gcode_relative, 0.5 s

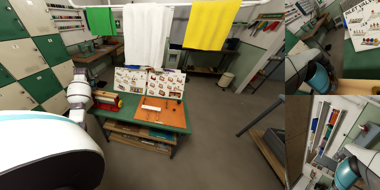R 396 -562 411, 91 39 15, 39 -92 3, 119, tips 21 -14 152, 30 130 154, 6 130 155. L 466 928 194, -2 1 -100, -59 -80 1, 19, tips 23 -39 153, 30 -77 155, 6 -78 155. Base. Head 37 39. Camera 133 52 749, 62 47 -63, 61 -79 0

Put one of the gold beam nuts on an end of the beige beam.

T2 G91 G1 X-4.2 Y-0.6 Z1.2 A-0.2 B-0.2 C-57.0 S4.1
T2 M100 (thumb) -0.5 1.4 0.0
T2 M100 (index) 0.3 -1.0 0.2
T2 M100 (middle) -0.6 -1.7 0.6
